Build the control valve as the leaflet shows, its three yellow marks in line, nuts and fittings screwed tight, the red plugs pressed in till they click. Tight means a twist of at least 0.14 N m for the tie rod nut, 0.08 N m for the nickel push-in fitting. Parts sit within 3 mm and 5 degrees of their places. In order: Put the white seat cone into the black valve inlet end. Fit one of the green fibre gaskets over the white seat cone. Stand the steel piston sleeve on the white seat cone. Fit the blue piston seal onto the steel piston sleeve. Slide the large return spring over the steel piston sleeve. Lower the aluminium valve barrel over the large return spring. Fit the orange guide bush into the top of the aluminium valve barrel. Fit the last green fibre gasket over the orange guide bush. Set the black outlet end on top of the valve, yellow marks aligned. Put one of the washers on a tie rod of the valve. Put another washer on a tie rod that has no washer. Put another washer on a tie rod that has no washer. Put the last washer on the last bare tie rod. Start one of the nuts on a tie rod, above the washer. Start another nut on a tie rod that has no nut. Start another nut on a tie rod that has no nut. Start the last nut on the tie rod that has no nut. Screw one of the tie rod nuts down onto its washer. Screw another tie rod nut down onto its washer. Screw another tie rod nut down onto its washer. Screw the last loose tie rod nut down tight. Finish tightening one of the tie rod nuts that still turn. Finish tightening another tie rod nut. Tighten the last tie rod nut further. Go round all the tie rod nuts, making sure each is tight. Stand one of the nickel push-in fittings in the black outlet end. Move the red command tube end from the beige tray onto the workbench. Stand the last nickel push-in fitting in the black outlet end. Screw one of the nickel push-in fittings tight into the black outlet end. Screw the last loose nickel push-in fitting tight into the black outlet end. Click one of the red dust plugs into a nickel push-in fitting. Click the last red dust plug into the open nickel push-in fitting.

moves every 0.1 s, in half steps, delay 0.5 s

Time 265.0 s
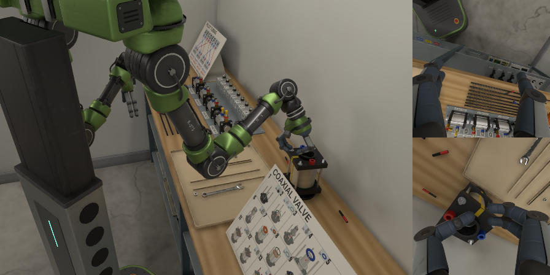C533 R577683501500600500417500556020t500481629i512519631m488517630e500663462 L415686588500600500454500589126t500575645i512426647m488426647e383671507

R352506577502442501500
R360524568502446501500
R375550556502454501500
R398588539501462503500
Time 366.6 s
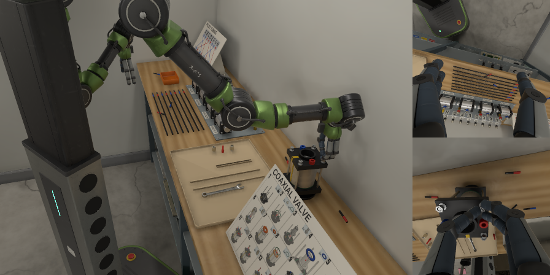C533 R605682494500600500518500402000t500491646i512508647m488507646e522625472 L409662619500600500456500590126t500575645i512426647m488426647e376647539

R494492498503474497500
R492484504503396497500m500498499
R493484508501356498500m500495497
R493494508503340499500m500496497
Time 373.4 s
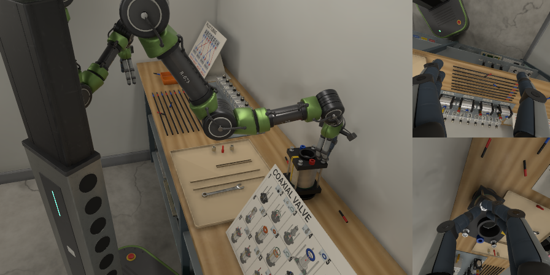C533 R606682495498600499435498424005t500491646i512509647m488516650e510634474 L410662619500600500456500590126t500575645i512426647m488426647e376647539

hold
R498500499500492500500
R496506499500450500500
R496512501500418500500
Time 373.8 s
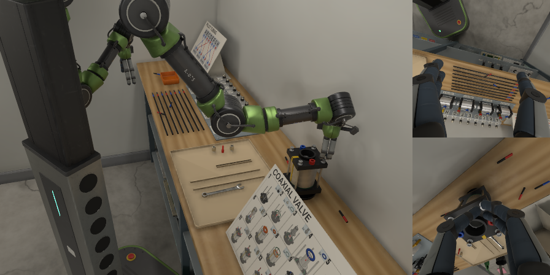C533 R605682495500600500477500403001t500491646i512508646m488510647e515630472 L409662619500600500456500590126t500575645i512426647m488426647e376647539

R496514499500462500500
R498514499500538500500
R504508501500610500500
R508504507500648500500m500502501
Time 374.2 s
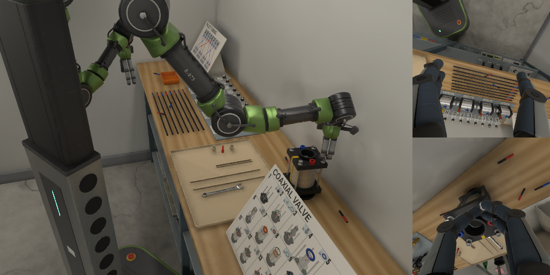C533 R605682495500600500479500402001t500491646i512508646m488508647e515630472 L409662619500600500456500590126t500575645i512426647m488426647e376647539

R507500504501662498500t500501499i500499501m500502502
R506496500501650496500t500502499m500502502
R501490498504570495500i500500502m500500501
R496484499504474495500t500501500m500496499
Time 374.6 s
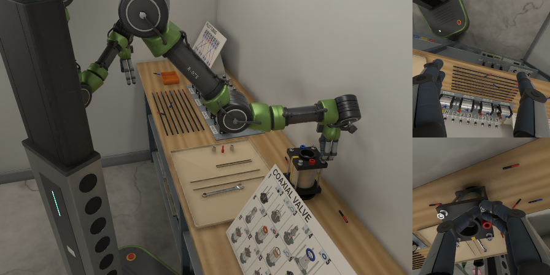C533 R605683494500600499500499400000t500490646i512508646m488507646e519628472 L409662619500600500456500590126t500575645i512426647m488426647e376647539

R494482504503396497500t500499500i500502501m500492497
R497484509501356498500i500502500m500490495
R496496507503340499500t500499500i500501499m500497498
R493508502504350499500i500500499m500502500
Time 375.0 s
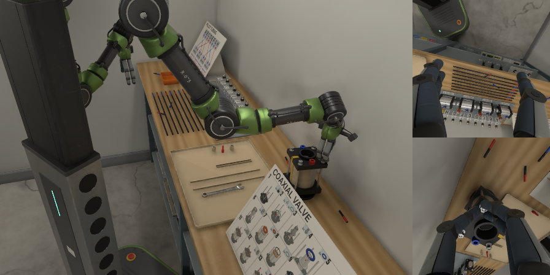C533 R606684494498600498430497429001t500491645i512507646m488511648e509634474 L409662619500600500456500590126t500575645i512426647m488426647e376647539

R492516497504430499500i500499499m500504502
R495516496504528499500
R500510500502606501500m500507503
R503506503500648500500m500511505
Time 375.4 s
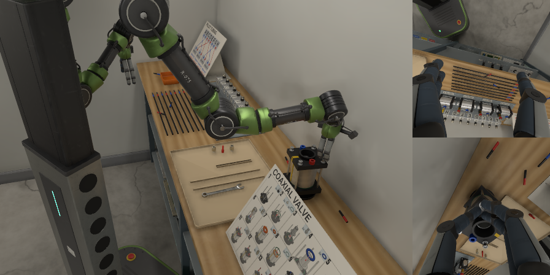C533 R606682495499600499452498412000t500491645i512509648m488505646e512633473 L409662619500600500456500590126t500575645i512426647m488426647e376647539

R505504504500662500500m500513506
R504502501501652498500m500514506
R499498497503570497500m500513505
R494494498503474497500m500512505
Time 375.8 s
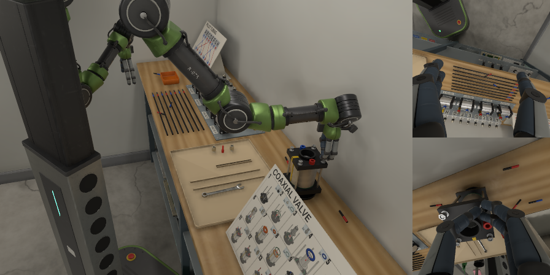C533 R606683495500600500500500400000t500491645i512508647m488504644e519628472 L410662619500600500456500590126t500575645i512426647m488426647e376647539

R492490504503396499500m500509504
R497486508503356499500m500497499
R496494507503340499500m500491497
R491508501505350498500m500491497
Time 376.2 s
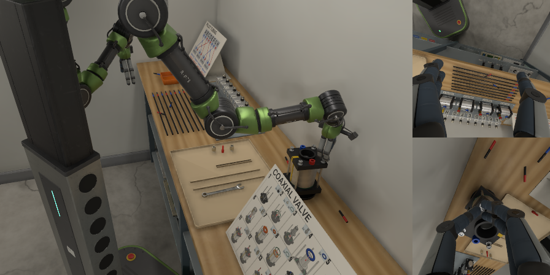C533 R606683494498600499430498429000t500491645i512508647m488508646e510634474 L409662619500600500456500590126t500575645i512426647m488426647e376647539

R492514497504432499500m500494498
R497516497503528499500
R502510501500606500500m500496498
R507504504500646500500m500495498
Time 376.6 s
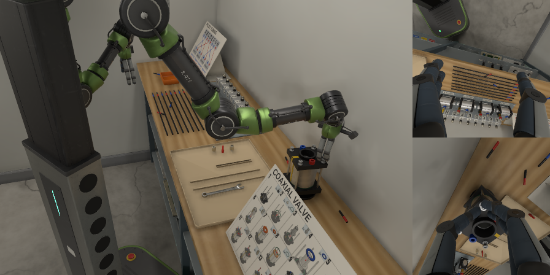C533 R606682495498600499443498418006t500491645i512508647m488518650e512633473 L410662619500600500456500590126t500575645i512426647m488426647e376647539

R507500504501662498500i500502501m500494498
R506496502501652496500m500493498
R500490500504572495500t500501501i500503502m500492498
R498486499504476495500t500502501m500491498
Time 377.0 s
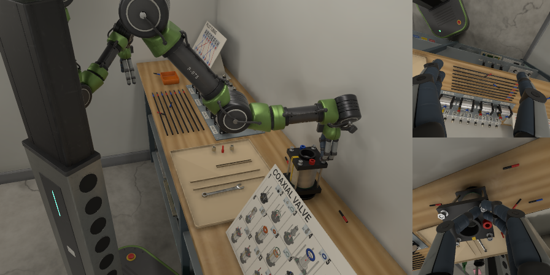C533 R605683495500600499500499400001t500491645i512508647m488510647e519628472 L409662619500600500456500590126t500575645i512426647m488426647e376647539

R496482505503396497500t500501500
R497486508501356498500i500499500m500502501
R496496507503340499500t500500499i500498499m500505501
R491508501504350499500m500506501
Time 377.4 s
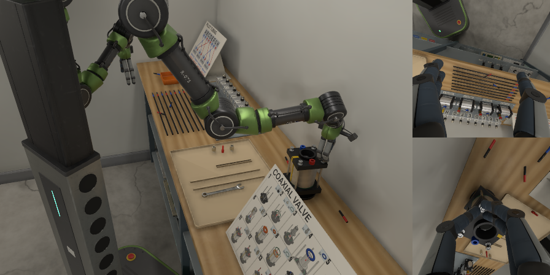C533 R606684494497600499430497429001t500490645i512508646m488509647e509634474 L409662619500600500456500590126t500575645i512426647m488426647e376647539

R492514497504432499500
R498516495503528499500m500503501
R501512498500606500500m500507503
R505506504500646500500m500511505
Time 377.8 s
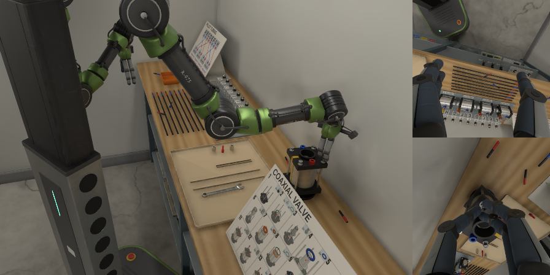C533 R606682495499600499452498412000t500491646i512510648m488502645e512633473 L409662619500600500456500590126t500575645i512426647m488426647e376647539

R505502504501662498500m500512505
R506500500501652496500m500513505
R501496496503572497500i500499499m500512505
R497488497503476497500i500497498m500505503
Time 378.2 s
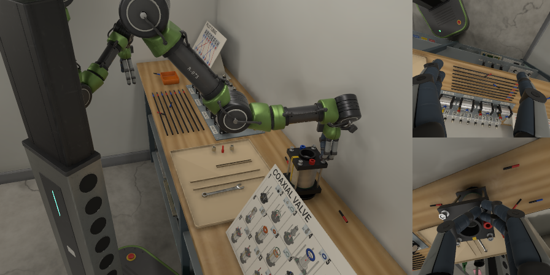C533 R605683495500600500500500400000t500491645i512509647m488504644e519628472 L409662619500600500456500590126t500575645i512426647m488426647e376647539

R495484502503396497500m500495499
R495484509501356498500i500498499m500492497
R495496509503340499500i500499500m500493497
R492508504503350499500i500501501
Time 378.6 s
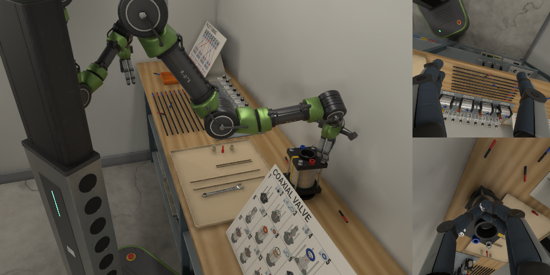C533 R606683495498600499430498429001t500491645i512509647m488511647e509634474 L409662619500600500456500590126t500575645i512426647m488426647e376647539

R492516497504430499500m500498499
R498516495504526499500m500499500
R503512499502606501500m500499501
R505508504500648500500m500501503
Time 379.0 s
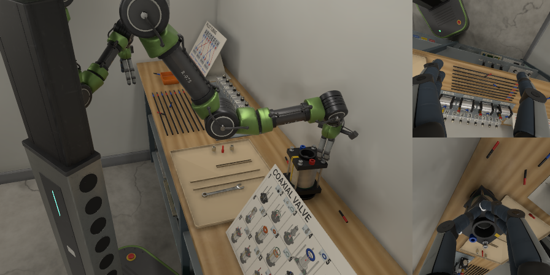C533 R606682495499600499452498412001t500491645i512507646m488512648e512633473 L409662619500600500456500590126t500575645i512426647m488426647e376647539

R505504504500664500500m500501503
R504502501501652496500m500503503
R500498500503570497500m500505504
R496490499502474494500m500505503
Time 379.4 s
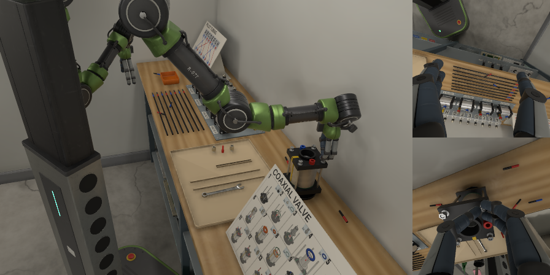C533 R605683495500600499500499400000t500491645i512508646m488507645e519627472 L409662619500600500456500590126t500575645i512426647m488426647e376647539

R495486502503396497500m500504501
R496486507501356498500m500504500
R494494506503340499500m500501498
R490506503503352499500m500498498
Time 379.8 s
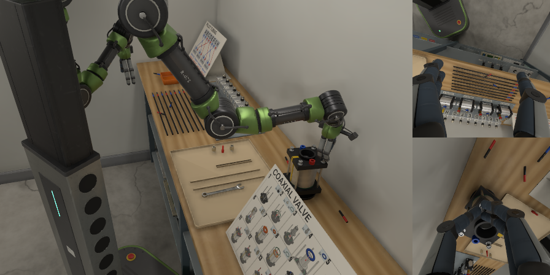C533 R606683494497600499430497429000t500491645i512508646m488506646e510634474 L409662619500600500456500590126t500575645i512426647m488426647e376647539

R492516497504432499500
R498516495503528499500m500497500
R504508499502606501500m500497500
R507504504500646500500m500497501
